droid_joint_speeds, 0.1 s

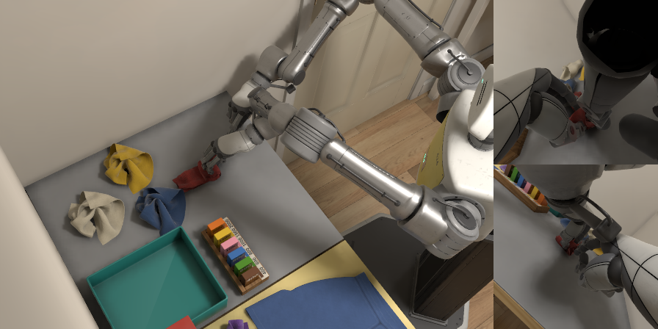R joints 93 58 -110 108 105 1 -11, 672 -96 30, 15 30 -94, 43 84 34, 0, tips 27 86 101, 32 119 131, 5 44 71, -10 41 63. L joints 111 12 -124 75 -109 78 -48, 707 45 23, 31 26 -92, -69 -60 -40, 15, tips 17 -38 132, 25 -68 135, 6 -71 134, -11 -69 132. Torso joints 581. Base. Camera 452 919 1504, 9 -52 -85, -96 -26 6

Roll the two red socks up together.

[0.00, 0.00, 0.01, 0.00, 0.00, -0.01, 0.00, 1.00, 0.000, 0.000, 0.000, 0.000, 0.000, 0.000, 0.000, 0.000, 0.000, 0.000, 0.000, 0.000, -0.03, 0.02, 0.03, 0.00, -0.06, 0.05, -0.02, 1.00, 0.000, 0.000, 0.000, 0.000, 0.000, 0.000, 0.000, 0.000, 0.000, 0.000, 0.000, 0.000, -0.001, 0.000, 0.000, 0.00]
